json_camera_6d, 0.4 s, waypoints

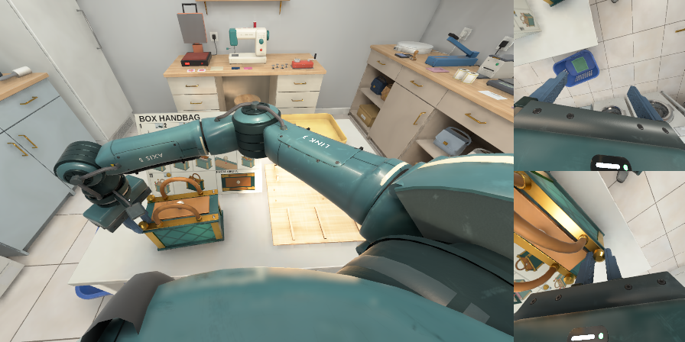R -289 132 464, 1 69 72, -34 68 -65, 20. L -547 14 194, 0 69 72, -39 66 -64, 110. Base. Head -29 46. Camera 575, 0 -70 -72
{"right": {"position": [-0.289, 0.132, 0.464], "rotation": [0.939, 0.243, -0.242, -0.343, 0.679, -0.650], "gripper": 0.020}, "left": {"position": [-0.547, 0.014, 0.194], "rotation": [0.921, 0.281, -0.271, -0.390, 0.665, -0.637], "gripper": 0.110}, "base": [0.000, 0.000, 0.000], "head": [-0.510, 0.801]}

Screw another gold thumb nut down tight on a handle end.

{"right": {"position": [-0.289, 0.132, 0.464], "rotation": [0.846, 0.380, -0.375, -0.534, 0.611, -0.584], "gripper": 0.000}, "left": {"position": [-0.547, 0.014, 0.194], "rotation": [0.921, 0.281, -0.271, -0.390, 0.665, -0.637], "gripper": 0.110}, "base": [0.000, 0.000, 0.000], "head": [-0.508, 0.801]}
